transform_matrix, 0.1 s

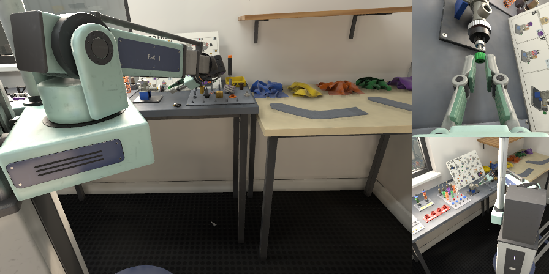R 399 466 901, -60 68 -43, 40 72 57, 13. Base. Camera 68 -543 1161, 39 81 -44, 89 -45 -5
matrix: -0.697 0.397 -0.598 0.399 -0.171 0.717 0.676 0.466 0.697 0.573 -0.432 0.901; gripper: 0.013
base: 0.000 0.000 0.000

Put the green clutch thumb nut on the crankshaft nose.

matrix: -0.697 0.397 -0.597 0.395 -0.171 0.717 0.676 0.468 0.696 0.573 -0.432 0.901; gripper: 0.000
